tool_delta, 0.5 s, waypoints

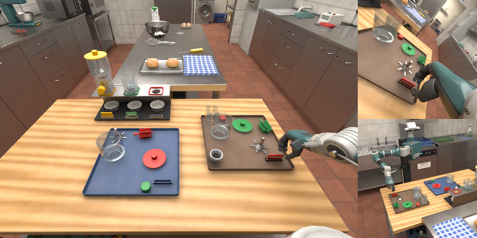R 390 498 385, -1 100 9, 1 -9 100, 18, tips 15 30 125, 24 63 125, 6 63 125, -10 40 66, -22 39 60. Base. Head -30 41. Camera 577, 0 65 76, 100 0 0

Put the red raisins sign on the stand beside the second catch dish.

R505508504501500500501t500500500i500500500m500500500r500500500l500500500 B500500500
